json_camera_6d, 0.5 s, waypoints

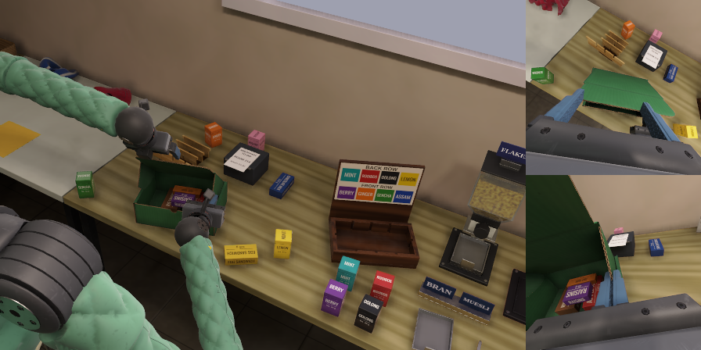R -147 71 1524, 17 -39 90, 98 18 -11, 2. L -287 -63 1411, 7 25 97, 98 16 -11, 100. Base. Camera 1143, 5 -77 -63
{"right": {"position": [-0.147, 0.071, 1.524], "rotation": [0.120, -0.903, -0.412, 0.978, 0.180, -0.109], "gripper": 0.002}, "left": {"position": [-0.287, -0.063, 1.411], "rotation": [0.180, -0.955, 0.237, 0.982, 0.158, -0.107], "gripper": 0.100}, "base": [0.000, 0.000, 0.000]}

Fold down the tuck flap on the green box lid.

{"right": {"position": [-0.147, 0.071, 1.524], "rotation": [0.119, -0.899, -0.421, 0.977, 0.181, -0.112], "gripper": 0.002}, "left": {"position": [-0.291, 0.005, 1.453], "rotation": [0.184, -0.952, 0.244, 0.981, 0.162, -0.108], "gripper": 0.100}, "base": [0.000, 0.000, -0.001]}
